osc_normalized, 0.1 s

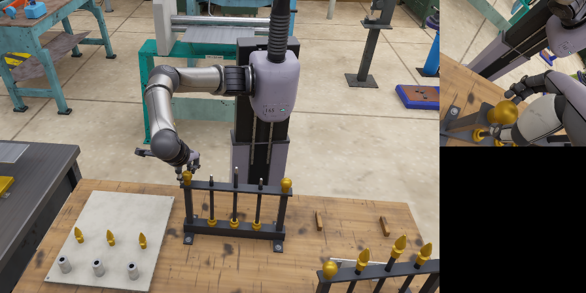R 433 -318 228, 1 -1 -100, -86 51 -1, 37, tips 13 14 104, 20 64 105, 5 64 105, -8 34 55. Base. Camera 1177 -276 906, -79 6 -61, 7 100 0

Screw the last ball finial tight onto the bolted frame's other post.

[0.003, 0.000, 0.001, -0.002, 0.002, 0.320, 0.06, 0.000, 0.000, 0.000, 0.000, 0.000, 0.000, 0.000, 0.000, 0.000, 0.000, 0.000, 0.000, 0.000, 0.000, 0.000]
